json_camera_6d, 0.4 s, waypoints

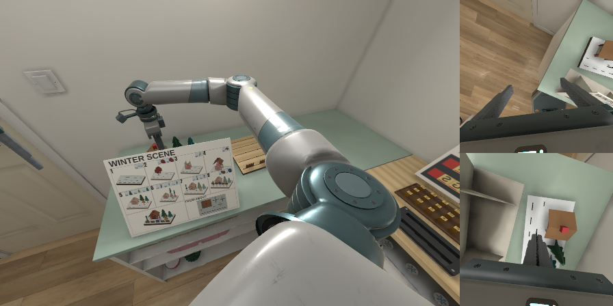R -302 -12 699, 0 72 70, -44 -63 64, 2. L -570 69 384, 0 72 69, 61 -55 57, 128. Base. Head -47 44. Camera 628, 0 -72 -70
{"right": {"position": [-0.302, -0.012, 0.699], "rotation": [-0.899, 0.304, -0.317, -0.439, -0.627, 0.644], "gripper": 0.002}, "left": {"position": [-0.570, 0.069, 0.384], "rotation": [-0.790, -0.427, 0.440, 0.614, -0.546, 0.571], "gripper": 0.128}, "base": [0.000, 0.000, 0.000], "head": [-0.822, 0.769]}

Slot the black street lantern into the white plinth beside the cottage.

{"right": {"position": [-0.395, 0.027, 0.695], "rotation": [-0.895, 0.309, -0.322, -0.447, -0.624, 0.642], "gripper": 0.000}, "left": {"position": [-0.570, 0.069, 0.385], "rotation": [-0.789, -0.427, 0.441, 0.614, -0.546, 0.570], "gripper": 0.128}, "base": [0.000, 0.000, 0.000], "head": [-0.819, 0.769]}
